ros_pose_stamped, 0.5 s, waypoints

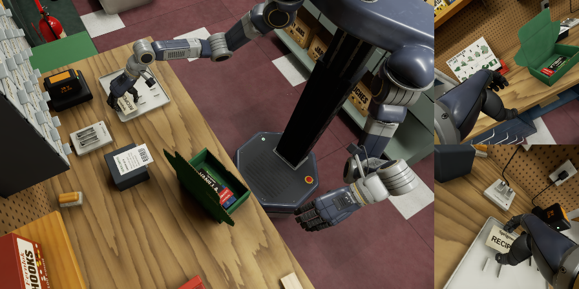R 570 -482 902, 2 -1 -100, 98 -21 3, 61, tips 15 9 125, 24 83 125, 7 85 125, -10 40 66, -22 39 60. L 448 268 1083, 13 -21 -97, -95 26 -18, 60, tips 15 -9 124, 21 -84 125, 4 -84 125, -13 -85 121, -28 -87 109. Base. Camera 827 245 1899, -35 -32 -88, -73 68 5
right_pose: {position: {x: 0.5699, y: -0.4822, z: 0.9022}, orientation: {x: 0.777, y: 0.630, z: 0.007, w: 0.011}}
right_gripper: {position: 0.0606}
right_thumb: {thumb_x: 0.0153, thumb_y: 0.0085, thumb_z: 0.1246}
right_index: {index_x: 0.0238, index_y: 0.0832, index_z: 0.1252}
right_middle: {middle_x: 0.0066, middle_y: 0.0852, middle_z: 0.1252}
right_ring: {ring_x: -0.0099, ring_y: 0.0404, ring_z: 0.0658}
right_little: {little_x: -0.0215, little_y: 0.0387, little_z: 0.0600}
left_pose: {position: {x: 0.4483, y: 0.2684, z: 1.0830}, orientation: {x: 0.597, y: -0.793, z: 0.122, w: 0.013}}
left_gripper: {position: 0.0599}
left_thumb: {thumb_x: 0.0153, thumb_y: -0.0091, thumb_z: 0.1243}
left_index: {index_x: 0.0208, index_y: -0.0841, index_z: 0.1254}
left_middle: {middle_x: 0.0040, middle_y: -0.0841, middle_z: 0.1255}
left_ring: {ring_x: -0.0130, ring_y: -0.0847, ring_z: 0.1215}
left_little: {little_x: -0.0276, little_y: -0.0868, little_z: 0.1093}
base: {forward: 0.0000, left: 0.0000, turn_left: 0.000}

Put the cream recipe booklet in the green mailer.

right_pose: {position: {x: 0.5658, y: -0.4820, z: 0.9008}, orientation: {x: 0.776, y: 0.631, z: 0.007, w: 0.011}}
right_gripper: {position: 0.0609}
right_thumb: {thumb_x: 0.0152, thumb_y: 0.0087, thumb_z: 0.1246}
right_index: {index_x: 0.0237, index_y: 0.0839, index_z: 0.1252}
right_middle: {middle_x: 0.0066, middle_y: 0.0851, middle_z: 0.1260}
right_ring: {ring_x: -0.0099, ring_y: 0.0405, ring_z: 0.0650}
right_little: {little_x: -0.0211, little_y: 0.0392, little_z: 0.0596}
left_pose: {position: {x: 0.4481, y: 0.2685, z: 1.0830}, orientation: {x: 0.597, y: -0.793, z: 0.122, w: 0.013}}
left_thumb: {thumb_x: 0.0149, thumb_y: -0.0096, thumb_z: 0.1244}
left_index: {index_x: 0.0204, index_y: -0.0834, index_z: 0.1255}
left_middle: {middle_x: 0.0040, middle_y: -0.0842, middle_z: 0.1255}
left_ring: {ring_x: -0.0130, ring_y: -0.0849, ring_z: 0.1215}
left_little: {little_x: -0.0274, little_y: -0.0862, little_z: 0.1093}
